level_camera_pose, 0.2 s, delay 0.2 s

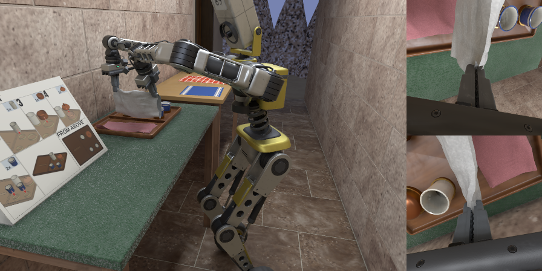R -406 314 1322, 0 100 0, -43 0 -90, 2. L -209 310 1225, 20 89 42, 38 -46 80, 2. Base. Camera 480, 1 38 92, 100 -1 0
R399578581500600500457500410002 L448578556520589542538454580002 B500500500

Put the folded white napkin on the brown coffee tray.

R393581586499600500476500403002 L446581571512585552520447582001
